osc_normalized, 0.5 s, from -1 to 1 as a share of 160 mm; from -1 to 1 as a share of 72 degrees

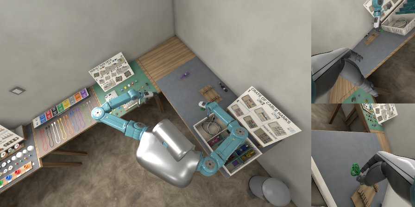R 536 -84 118, 22 -18 -96, 23 96 -13, 3, tips 15 33 124, 16 58 125, 6 45 63. L 349 346 308, 0 0 -100, -83 56 0, 96, tips 15 12 123, 21 -106 124, 4 -106 125. Base. Camera 1 -107 1450, 26 32 -91, 45 -87 -17

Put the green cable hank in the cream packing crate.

[-0.581, -0.547, 0.137, 0.100, 0.150, -0.097, 1.00, 0.000, 0.000, 0.000, 0.000, 0.000, 0.000, 0.000, 0.000, 0.000, 0.000, 0.000, 0.000, 0.000, 0.000, 0.000, -1.00, 0.000, 0.000, 0.000, 0.000, 0.000, 0.000, 0.000, 0.000, 0.000, 0.000, 0.000, 0.000]
